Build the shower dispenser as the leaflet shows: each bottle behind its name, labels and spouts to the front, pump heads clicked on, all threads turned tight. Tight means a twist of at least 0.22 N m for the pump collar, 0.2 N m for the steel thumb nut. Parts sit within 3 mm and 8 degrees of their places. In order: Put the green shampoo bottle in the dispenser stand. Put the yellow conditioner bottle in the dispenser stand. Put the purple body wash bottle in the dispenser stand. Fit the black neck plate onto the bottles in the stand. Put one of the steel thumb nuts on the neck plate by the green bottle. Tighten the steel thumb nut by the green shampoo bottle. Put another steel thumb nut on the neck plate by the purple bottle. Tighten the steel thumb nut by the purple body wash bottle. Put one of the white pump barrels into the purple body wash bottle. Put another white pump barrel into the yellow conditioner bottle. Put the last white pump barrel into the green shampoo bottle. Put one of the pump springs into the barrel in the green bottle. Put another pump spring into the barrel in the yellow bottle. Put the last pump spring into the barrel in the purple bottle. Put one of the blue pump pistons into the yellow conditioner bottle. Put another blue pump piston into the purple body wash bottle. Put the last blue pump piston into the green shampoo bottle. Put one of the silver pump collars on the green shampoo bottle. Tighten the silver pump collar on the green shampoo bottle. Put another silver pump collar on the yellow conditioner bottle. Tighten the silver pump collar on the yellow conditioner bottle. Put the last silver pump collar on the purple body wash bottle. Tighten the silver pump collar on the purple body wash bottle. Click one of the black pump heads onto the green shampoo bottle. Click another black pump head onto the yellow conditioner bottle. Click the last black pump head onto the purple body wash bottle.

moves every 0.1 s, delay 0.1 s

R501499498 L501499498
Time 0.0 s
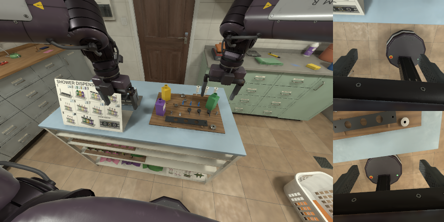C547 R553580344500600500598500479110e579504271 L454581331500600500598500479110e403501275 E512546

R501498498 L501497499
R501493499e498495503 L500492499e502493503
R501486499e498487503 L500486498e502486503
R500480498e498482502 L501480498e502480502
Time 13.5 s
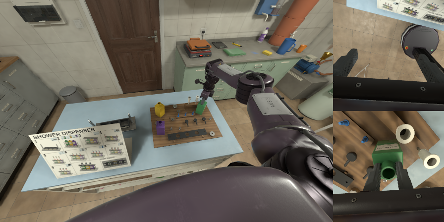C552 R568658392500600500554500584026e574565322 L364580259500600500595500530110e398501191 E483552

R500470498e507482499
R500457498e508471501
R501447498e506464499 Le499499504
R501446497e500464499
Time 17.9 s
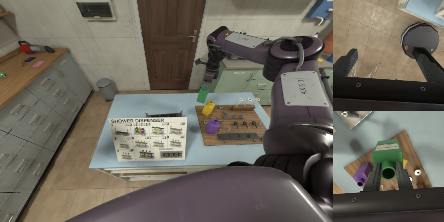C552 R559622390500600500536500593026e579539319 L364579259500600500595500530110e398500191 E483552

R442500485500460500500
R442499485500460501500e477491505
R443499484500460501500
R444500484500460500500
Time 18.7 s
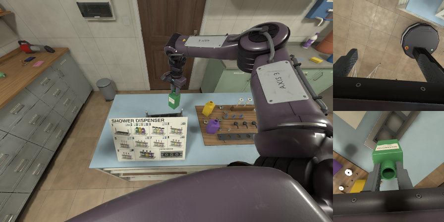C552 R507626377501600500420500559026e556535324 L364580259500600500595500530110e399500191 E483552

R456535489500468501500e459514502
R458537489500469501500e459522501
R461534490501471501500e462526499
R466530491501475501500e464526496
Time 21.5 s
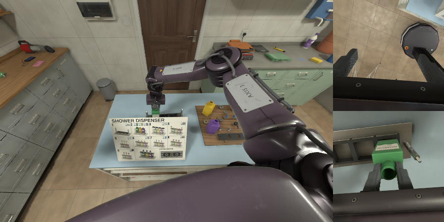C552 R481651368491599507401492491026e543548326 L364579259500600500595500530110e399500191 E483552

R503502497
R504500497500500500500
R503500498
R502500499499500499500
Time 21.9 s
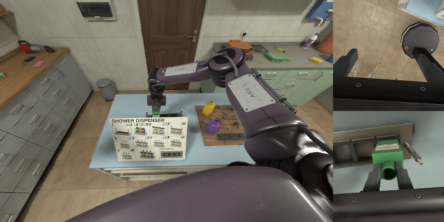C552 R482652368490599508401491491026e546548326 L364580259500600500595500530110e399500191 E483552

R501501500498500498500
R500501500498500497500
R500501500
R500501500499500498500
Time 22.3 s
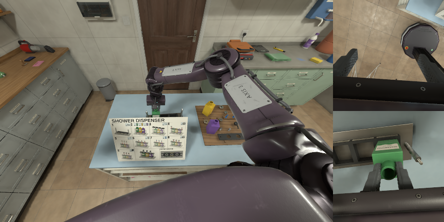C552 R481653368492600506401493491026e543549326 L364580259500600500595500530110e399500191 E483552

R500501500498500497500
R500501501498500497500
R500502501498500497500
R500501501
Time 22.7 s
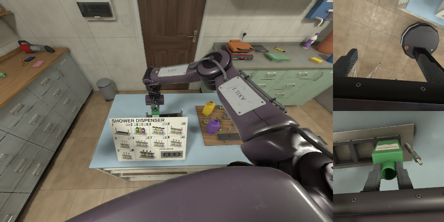C552 R480654369496600502400496492026e536551325 L364580259500600500595500530110e399500191 E483552

R500501501499500498500
R500501501498500498500
R499501501499500497500
R499501501499500498500
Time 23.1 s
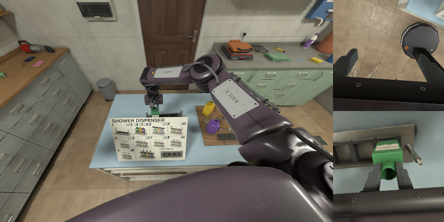C552 R479654370500600500400500492026e530553323 L364579259500600500595500530110e399500191 E483552

R501503500500500499500
R501504499
R502504499
R502504499
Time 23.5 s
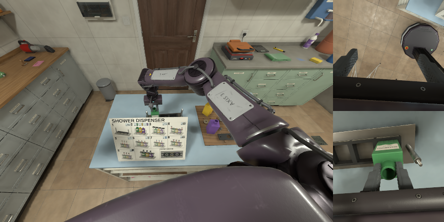C552 R479656370501600500400501492026e528555322 L364580259500600500595500530110e399500191 E483552

R501505499
R501505499e494512498
R501505499
R502505499
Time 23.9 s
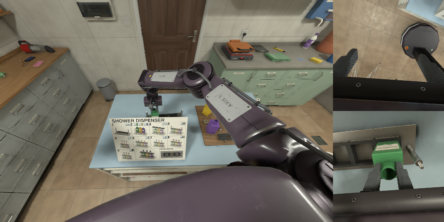C552 R479659370501600500400501492026e528557322 L364580259500600500595500530110e399500191 E483552

hold
R502501499
hold
hold
R501499499
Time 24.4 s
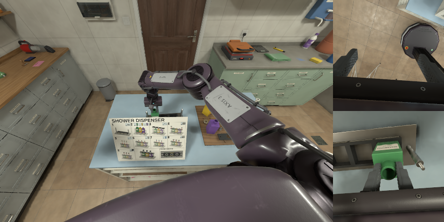C552 R478659370500600500400500492026e527558322 L364580259500600500595500530110e399500192 E483552

hold
hold
hold
hold
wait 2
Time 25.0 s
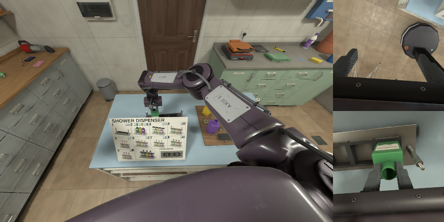C552 R478659370501600500400501492026e527558322 L364580259500600500595500530110e399500191 E483552

hold
R502500499500501500514
R502501499
hold
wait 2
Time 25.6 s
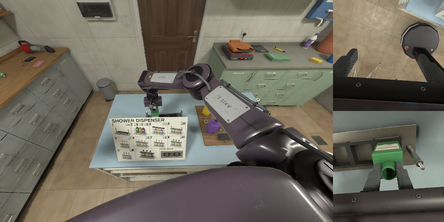C552 R478659370501600499400501492026e527558322 L364580259500600500595500530110e399500191 E483552

hold
hold
R503496498
R505485499500501501500
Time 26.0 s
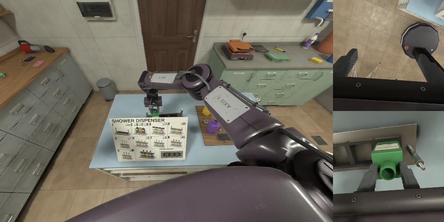C552 R479660370501600500400501492040e527559322 L364580259500600500595500530110e399500191 E483552

R510476500500502501505
R527477503500506500500
R546484506500511500500
R556492509500513500500
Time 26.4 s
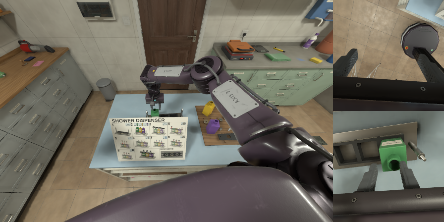C552 R484652371501600500400501497040e535553325 L364580259500600500595500530110e399500191 E483552

R559498510500513500500
R559500509500514500500
R558500509500514500500
R558500509500513500500
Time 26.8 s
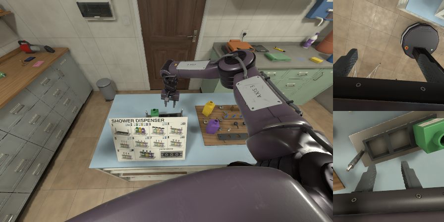C552 R508650376500600500402500518045e556550326 L364579259500600500595500530110e398500191 E483552

R558500509500513500500e531498495
R558500509500514500500
R559500510500514500500
R559501509500514500500
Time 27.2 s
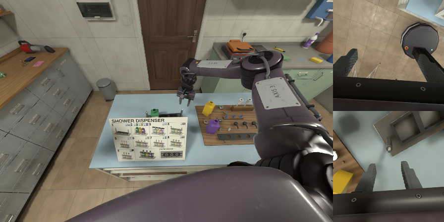C552 R534651380500600500408500538045e572550324 L364580259500600500595500530110e398500191 E483552

R558500509500514500500
R558500509500514500500
R557500509500513500500
R554500508500512500500
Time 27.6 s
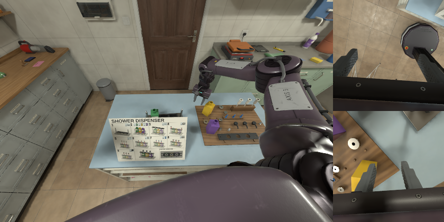C552 R563651386500600500419500559045e583552320 L364580259500600500595500530110e398500191 E483552

R548500507500511500500
R536501505500509500500
R523501503501506499500
R510500501
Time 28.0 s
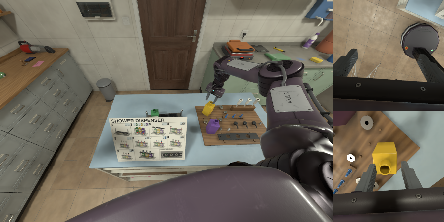C552 R580652389499600500429500570045e584554319 L364580259500600500595500530110e398500191 E483552

hold
R499498498500500500500
R500499498
hold
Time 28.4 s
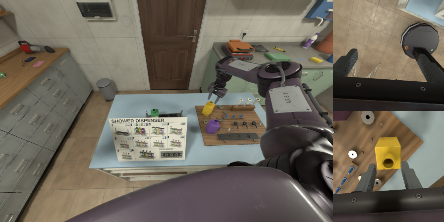C552 R583652390500600500430500572045e584555319 L364580259500600500595500530110e398500191 E483552

R500501498
R500508499500502500500
R500516499500503500500
R499519499500502500500
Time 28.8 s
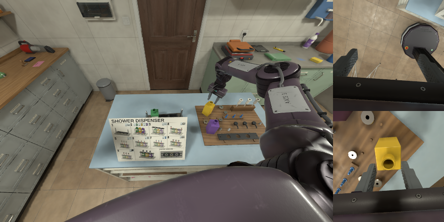C552 R583654390500600500431500573045e583556320 L364580259500600500595500530110e398500191 E483552

R499516499500501500460
R500508498501501500460
R500502498501501500460
hold
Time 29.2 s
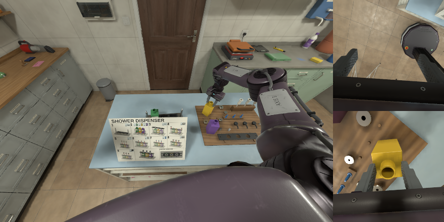C552 R583661390500600500433500574045e581560320 L364580259500600500595500530110e398500191 E483552

R501499497500500500460
R500499498
hold
hold
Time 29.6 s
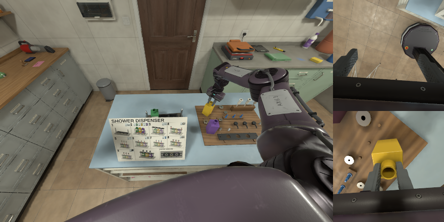C552 R583661390500600500433500574026e581560320 L364580259500600500595500530110e398500191 E483552

hold
hold
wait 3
R499499497
hold
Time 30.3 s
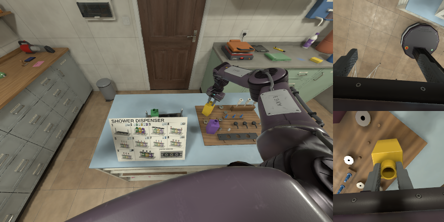C552 R583661390500600500433500574026e581560320 L364580259500600500595500530110e398500191 E483552

hold
hold
R500496498
R500494498
R500491499
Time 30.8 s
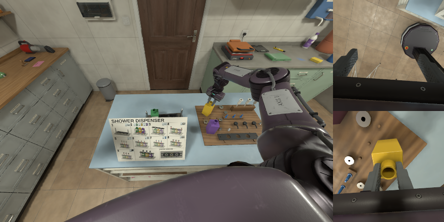C552 R582660390500600500433500574026e582560320 L364580259500600500595500530110e398500191 E483552

R499487498500501500500
R496480497500504500500
R489474496500508500500
R475469493500517500500
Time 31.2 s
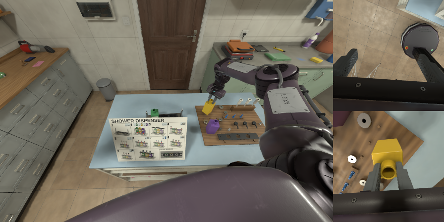C552 R580652389500600501438500579026e585555319 L364580259500600500595500530110e398500191 E483552

R462465490500527500500
R456463489499531501500
R455463489499531501500e491479503
R455464489500532500500e487472504
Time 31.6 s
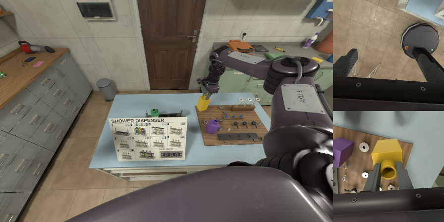C552 R562636385500600500478500598026e586547318 L364579259500600500595500530110e398500191 E483552

R455465489500533500500e484473504
R453470488499535500500e478478506
R450478487499537500500e475483507
R447488488500539501500e472488508
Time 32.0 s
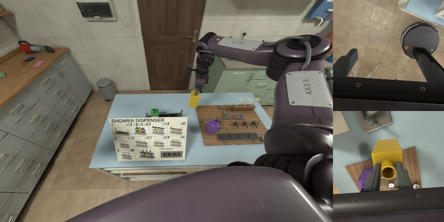C552 R541623381500600500531500595026e579537320 L364579259500600500595500530110e398500191 E483552

R445497488500540501500e468493509
R445500487500541500500e465497509
R444500487500541500500e462498508
R446505487500540501500e461504508
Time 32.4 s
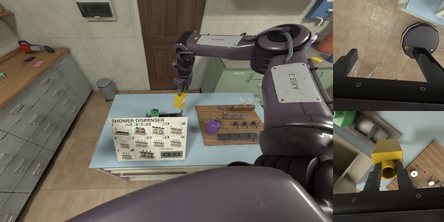C552 R516622376501600500580499560026e565534323 L364579259500600500595500530110e398500191 E483552

R449513488500538501500e462514508
R457526490500533501500e466523507
R468537492500525501500e472526505
R485543496500514501500
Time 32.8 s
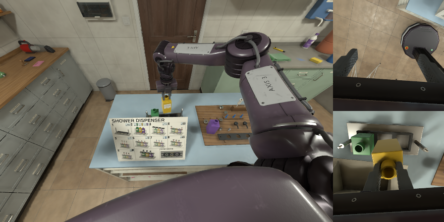C552 R498631372500600500598500518026e554539325 L364580259500600500595500530110e399500191 E483552

R497543499
R502535499
R503522498
R502509499
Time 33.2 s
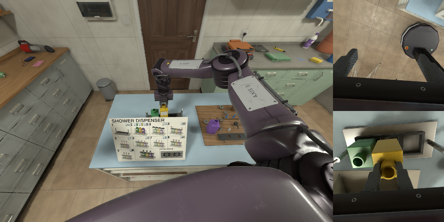C552 R495649371500600500599500510026e548551326 L364579259500600500595500530110e399500191 E483552

R501502499
hold
hold
hold
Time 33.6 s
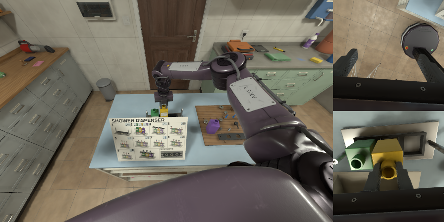C552 R495650371500600500599500511026e548552326 L364579259500600500595500530110e399500191 E483552

hold
R503499499
R504499500
hold
hold
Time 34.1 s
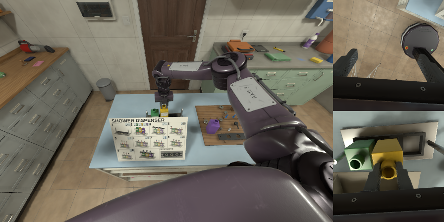C552 R495650372500600500599500511026e548552326 L364579259500600500595500530110e399500191 E483552

hold
R502500498501500500500
R503500497502500501500
R504500496503501503500
R506500496503501504500
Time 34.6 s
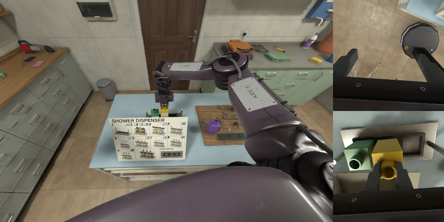C552 R496650371499600502599501510026e552551326 L364579259500600500595500530110e399500191 E483552

R506501496503501504500
R505501497503501503500
R504501497503501503500
R503501497502500503500
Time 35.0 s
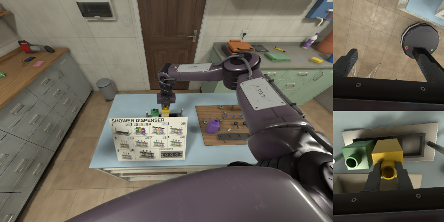C552 R497651370494600507599506509026e559552326 L364579259500600500595500530110e398500191 E483552

R503502497501500502500
R503503497501500501500
R504502497501500501500
R504500497
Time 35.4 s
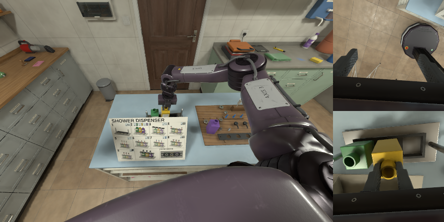C552 R498652369491599509599508509026e562552326 L364579259500600500595500530110e399500191 E483552

R502500498500500500500
R501500499499500499500
R500501500498500498500
R500501500498500497500
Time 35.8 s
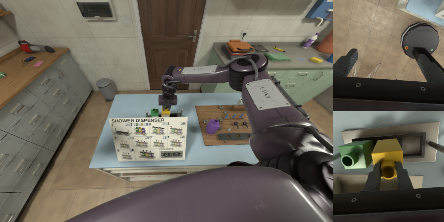C552 R498652369491599508599508509026e561553326 L364579259500600500595500530110e398500191 E483552

R500501500498500497500
R500501500498500498500
R500502500498500498500
R500502500498500498500
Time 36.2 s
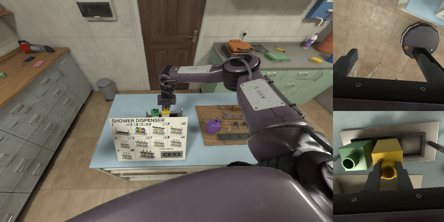C552 R498653370495600505600505508026e557553326 L364579259500600500595500530110e399500191 E483552

R500501501498500498500
R499501501498500497500
R499501501498500497500
R499501501
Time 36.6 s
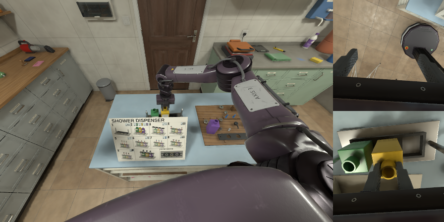C552 R497654370498600503600502508026e552554326 L364579259500600500595500530110e399500191 E483552

R499501500499500499500
R500501501499500499500
R501503500
R501505499
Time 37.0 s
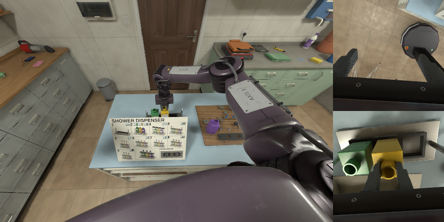C552 R496655371501600500600499508026e547555326 L364579259500600500595500530110e399500191 E483552

R501505499
R501504499
R501504499
R501505499
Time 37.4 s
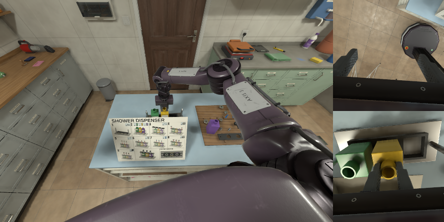C552 R496657371501600500600499508026e547556326 L364579259500600500595500530110e399500191 E483552

R501505499
R502504499
R502502499
hold
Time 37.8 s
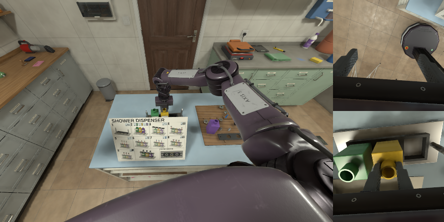C552 R496659371501600500600499508026e546558326 L364579259500600500595500530110e399500191 E483552

hold
R501499499
hold
hold
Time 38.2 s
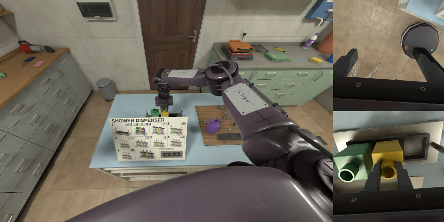C552 R496659372501600500600499508026e546558326 L364579259500600500595500530110e399500191 E483552

hold
R502501499500500500514
R502502499500501500500
hold
hold
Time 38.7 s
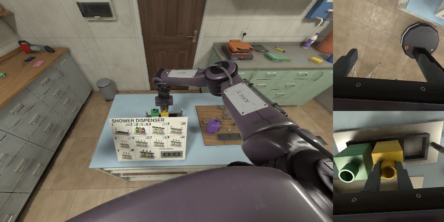C552 R496660372501600500600499508035e545558326 L364579259500600500595500530110e399500191 E483552

hold
hold
hold
R501497499
R501487498
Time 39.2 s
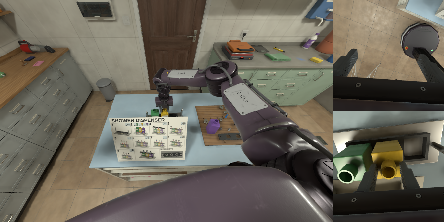C552 R496660372501600500600499508040e546558326 L364579259500600500595500530110e399500191 E483552

R501477498
R501476499
R502480499500500501500
R502488498
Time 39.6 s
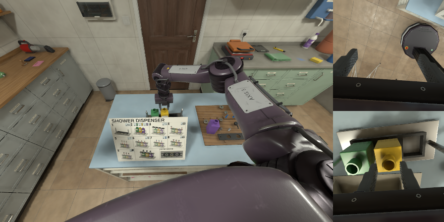C552 R496651371501600500600499507040e549553326 L364579259500600500595500530110e399500191 E483552

hold
hold
hold
hold
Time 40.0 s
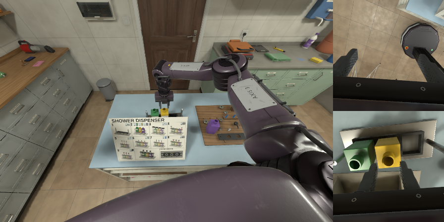C552 R496649371500600500600500507040e549553326 L364579259500600500595500530110e399500191 E483552

hold
hold
R501500498
hold
hold
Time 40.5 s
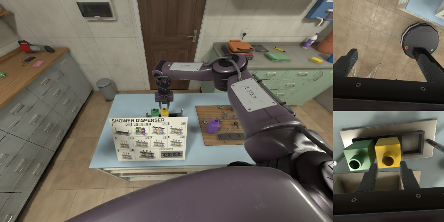C552 R496650371500600500600500507040e549553326 L364579259500600500595500530110e399500191 E483552

hold
B500499495
B499497481
B498494464
B498493455
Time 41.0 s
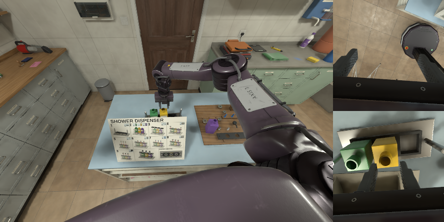C552 R496650371500600500600500508040e550553327 L364580259501600500595499530110e400500191 E483552

B498493458
B499495472
hold
hold
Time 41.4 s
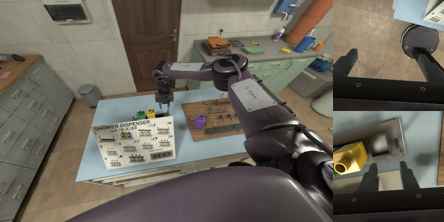C552 R495650371500600500600500507040e548553326 L364579259500600500595500530110e397500190 E483552

hold
hold
hold
hold
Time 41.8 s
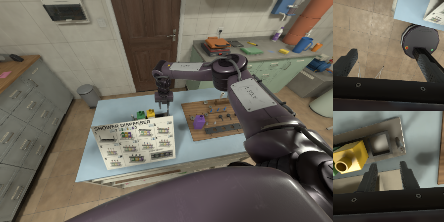C552 R496649371500600500600500508040e550553327 L364580259501600500595499530110e400500192 E483552

hold
hold
hold
hold
